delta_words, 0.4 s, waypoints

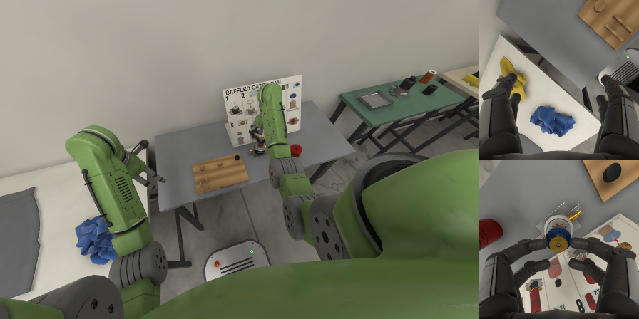R 116 651 546, 0 100 -1, -95 0 31, 29, tips 18 -23 131, 18 23 130, -18 22 131, -18 -22 130. L -359 547 289, -10 97 24, 81 22 -54, 126, tips 18 74 147, 18 -74 147, -18 -74 147, -18 74 147. Base. Head -17 57. Camera 743, 0 84 54, 100 0 0

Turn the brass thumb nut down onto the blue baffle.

R left 16 near 3 ccw 56 close 1t500500500i500500500m500500500r500500500 L right 0 B500500500
